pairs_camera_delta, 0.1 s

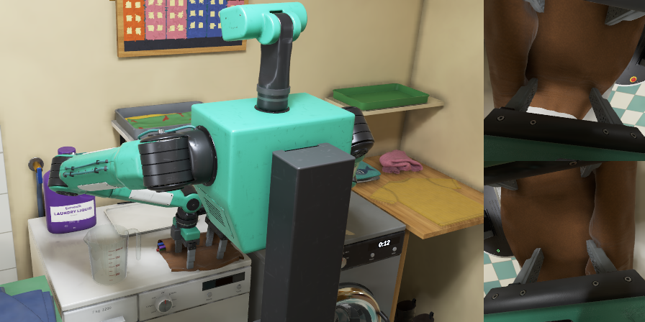R -89 285 1877, -19 92 35, -48 -40 78, 71. L -182 302 1824, -10 91 40, 46 40 -79, 85. Base. Camera 991, 5 -93 -38

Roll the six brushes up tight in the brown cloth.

R: position x=-2 y=+1 z=+3 rotation rx=+0.5 ry=-0.1 rz=+0.3 grip=-1 | L: position x=-1 y=+1 z=+2 rotation rx=+0.2 ry=-0.1 rz=+0.2
